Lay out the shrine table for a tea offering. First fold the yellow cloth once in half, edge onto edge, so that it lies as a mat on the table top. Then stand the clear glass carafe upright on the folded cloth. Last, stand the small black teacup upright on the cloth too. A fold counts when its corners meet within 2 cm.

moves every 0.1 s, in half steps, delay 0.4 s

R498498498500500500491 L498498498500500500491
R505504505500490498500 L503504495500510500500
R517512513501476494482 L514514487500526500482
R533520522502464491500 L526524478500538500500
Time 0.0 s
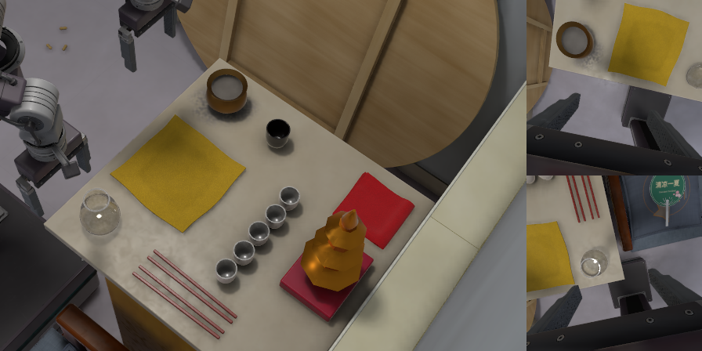C561 R431805408500600500439500421110e370721411 L467800489500600500439500421110e407710488

R547526530502456489490 L539534472500546498490
R556532536502450487500 L546544466500552498500
R561538541502446487491 L550548464500556500491
R561544541502444487500 L550552464500558500500
R561548541501442485491 L548558464500560498491
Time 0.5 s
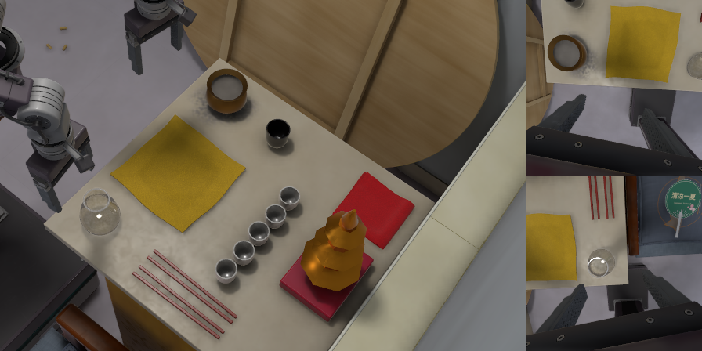C561 R437808412504600501456503410082e372722412 L472804486500600500423500436082e412712487

R557552540503442483500 L544562467499562496500
R552556537503442485496 L539564468500562498496
R545560534503442485500 L535568473500562498500
R543566530503442485500 L534572475498560498500
R536572526503446485500 L527574480498556498500
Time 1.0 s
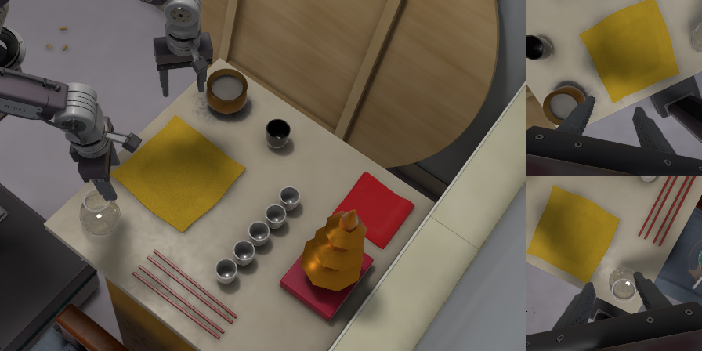C561 R454820423513599507507506400064e382733415 L486820477499600500401499485064e428721483

R527578521501450485500 L521578484500554498500
R517574515502454487500 L514572487499548496500
R510564510502458489500 L507562493500542498500
R503550505502470491500 L502548498500530498500
R500536502501486494500 L500536498500516498500
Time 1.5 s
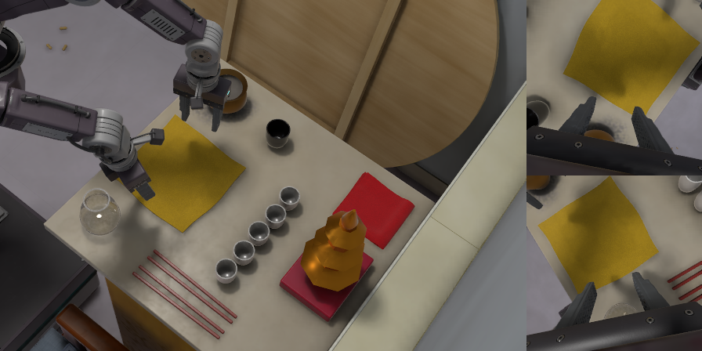C561 R466839431518597518557504418060e392749416 L495839470499600500408499539060e441735479

R498520500 L498520500
R496506501
hold
hold
L498498498
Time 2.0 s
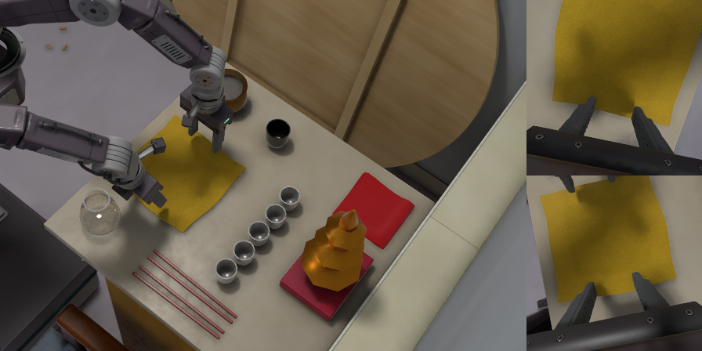C561 R468853433520595524577500436060e396762415 L497854469500600500423500564060e447746477

hold
hold
R496496499 L496496499
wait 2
R496498499
R498506498 L498506498
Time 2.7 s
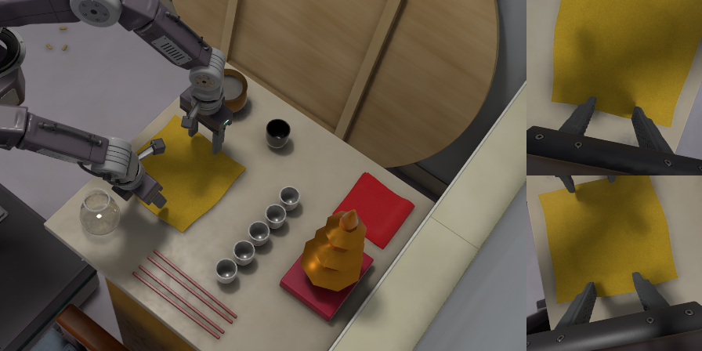C561 R468854433520595524577500436060e396762415 L497855469500600500423500563060e447746477

R499518496500498500500 L500518498500502500500
R499524496 L500524498
R500524498 L500522500
R498518500 L498518500
R498512502 L496512501
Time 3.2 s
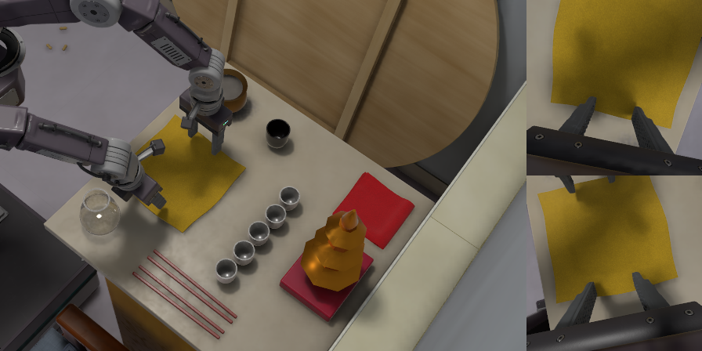C561 R468855433520595524577500436060e396762415 L497856469500600500423500564060e447746477

R498508502 L496508501
hold
hold
R496506501500500502490 L496504501500500500490
R498506500500500502490 L498504498500500500490
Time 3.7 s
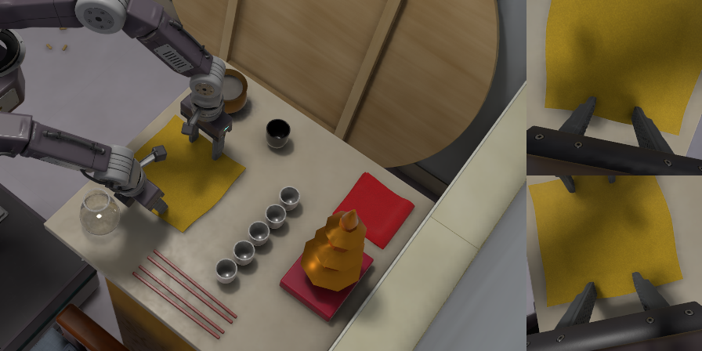C561 R469860433520595524577500437060e397768415 L497860468500600500423500564060e449750476

R498506498500500500490 L500504498500500500490
R497504496500500500490 L500504498500500500490
R499504496500500500490 L502504500500500502490
R499506496500500500490 L502502498500500502490
R499506496500500500490 L502502498500500500490
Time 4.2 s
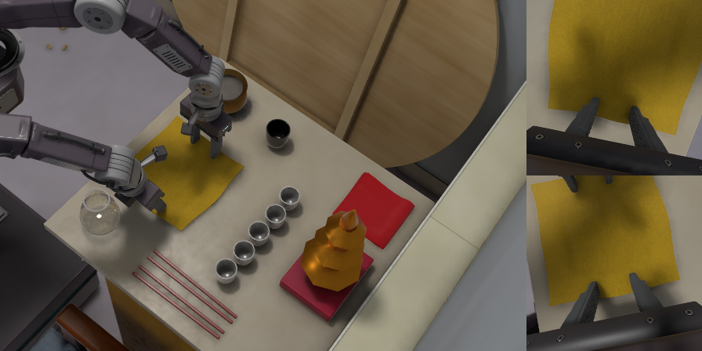C561 R469860433519595524577500437050e398769415 L497860468500600500423500564043e449751476

R497504496500500502490 L502504498500500498490
R499506496500500502490 L502504500500500500490
R499506496500500500490 L502502500500498500490
R499506494500500500490 L502502500500498500494
R497506495500500500494 L502504500500500500495
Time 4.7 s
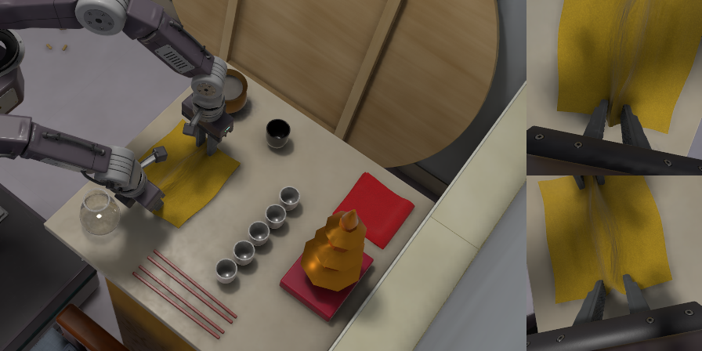C561 R469860432520595524577500437021e398769415 L498860468500600500423500564021e450752476

R497506495500500500495
hold
hold
L500504500502500500490
R497506496498500502490
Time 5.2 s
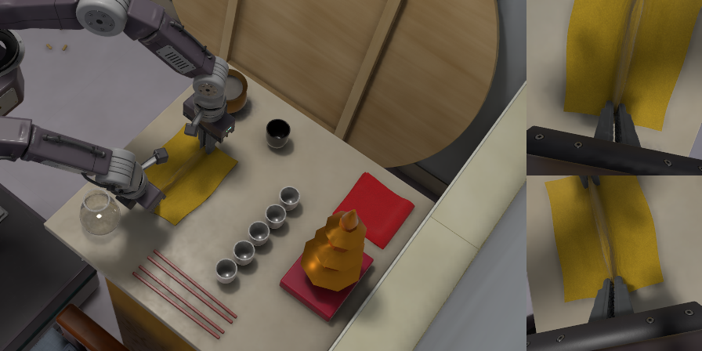C561 R470860432520595525577500437005e398770414 L498860468499600499423500564006e450752476

hold
hold
hold
R495504495 L500502500
R497490495 L502488500
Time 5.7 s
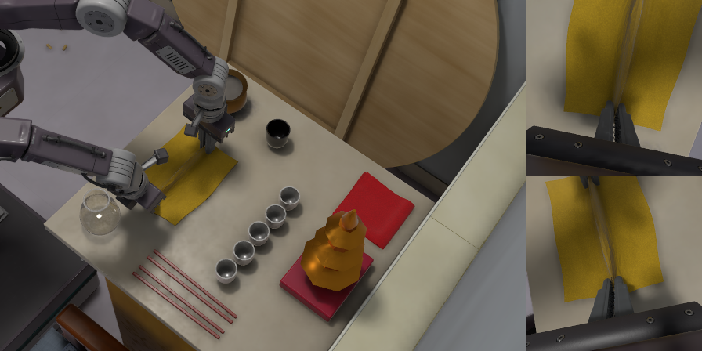C561 R470860432520595525578500437005e398771414 L498860468500600500423500564005e450752476

R497474495 L502470498500498498500
R499450494498500500500 L502448498
R497430495 L500428498
R497422495 L501420496500498500500
R499426494 L503422495
R503438493 L505436495502498500500
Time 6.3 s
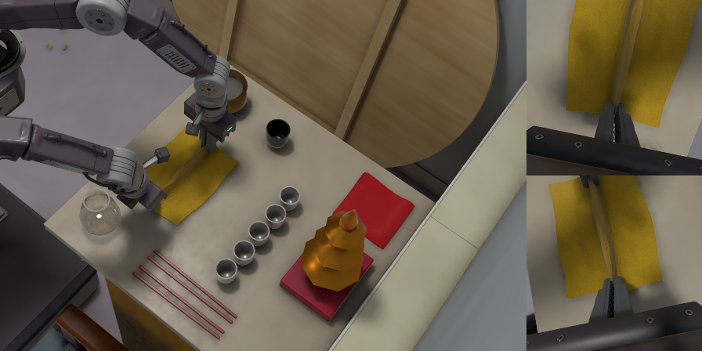C561 R470857431519595524578500437004e397769414 L499858467500600500423500564005e449750476

R503456493500498500500 L505452497502498500500
R499476496 L502472498
hold
hold
hold
